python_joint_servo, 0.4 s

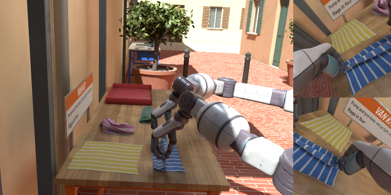R joints 127 42 -82 94 68 -80 52, 867 -158 916, -13 0 -99, 99 1 -13, 0, tips 20 52 152, 28 69 154, 6 66 153. L joints 121 34 -73 92 61 -87 54, 868 95 918, -12 1 -99, -99 0 12, 0, tips 21 -52 151, 30 -70 154, 6 -69 152. Torso joints 269. Base. Camera 963 1219 1459, -1 -97 -26, -100 -1 4
right.servo_j([2.223, 0.724, -1.432, 1.632, 1.180, -1.393, 0.910])
right.gripper.move(0.000)
right.move_thumb(0.020, 0.052, 0.152)
right.move_index(0.028, 0.069, 0.154)
right.move_middle(0.006, 0.066, 0.153)
left.servo_j([2.120, 0.602, -1.279, 1.611, 1.068, -1.514, 0.943])
left.gripper.move(0.000)
left.move_thumb(0.021, -0.052, 0.151)
left.move_index(0.030, -0.070, 0.154)
left.move_middle(0.006, -0.069, 0.152)
torso.move(0.269)
base.move(0.000, 0.000, 0.000)

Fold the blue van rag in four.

right.servo_j([2.216, 0.729, -1.428, 1.644, 1.201, -1.415, 0.916])
right.move_thumb(0.025, 0.073, 0.143)
right.move_index(0.029, 0.053, 0.148)
right.move_middle(0.006, 0.061, 0.151)
left.servo_j([2.113, 0.605, -1.278, 1.623, 1.087, -1.537, 0.947])
left.move_thumb(0.024, -0.072, 0.143)
left.move_index(0.029, -0.055, 0.148)
left.move_middle(0.006, -0.065, 0.151)
